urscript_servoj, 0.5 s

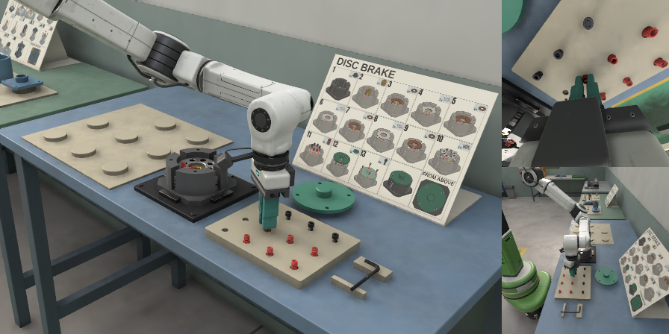R joints 7 55 86 80 -55 -87 -56, 614 -403 38, 0 0 -100, -50 -86 0, 10. Torso joints 566. Base. Camera -156 -1061 641, 66 61 -43, 69 -73 3
servoj([0.1212, 0.9561, 1.5032, 1.3959, -0.9545, -1.5253, -0.9842])
rq_move(228)
set_torso([0.566])
set_base([0.000, 0.000, 0.0000])

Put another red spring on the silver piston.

servoj([0.0577, 1.0190, 1.4867, 1.5447, -1.0162, -1.6291, -1.0359])
rq_move(255)
set_base([0.000, 0.000, -0.0001])
